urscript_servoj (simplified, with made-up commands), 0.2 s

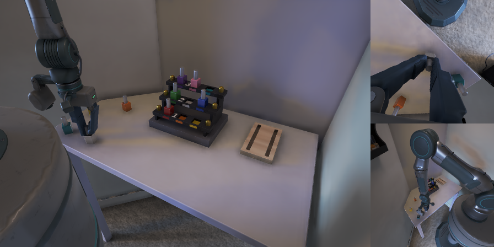R joints -27 53 128 -1 -1 8, 371 172 48, 0 0 -100, -34 94 0, 14. Torso joints 293. Camera 7 -354 475, 73 35 -59, 42 -91 -1
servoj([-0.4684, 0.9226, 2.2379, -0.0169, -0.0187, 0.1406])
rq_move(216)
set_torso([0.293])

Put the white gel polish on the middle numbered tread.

servoj([-0.4696, 0.9177, 2.2396, -0.0180, -0.0153, 0.1427])
rq_move(230)
